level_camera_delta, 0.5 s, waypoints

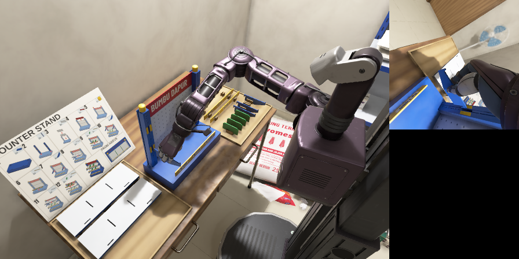R -84 719 553, -26 95 16, -47 2 -88, 0, tips 12 32 105, 18 43 106, 3 42 105, -11 40 103, -23 40 92. Base. Camera 873, 0 72 70, 100 0 0

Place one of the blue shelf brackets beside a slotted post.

R486501510500500500500t498513496i500496499m501495497r501499499l500501500
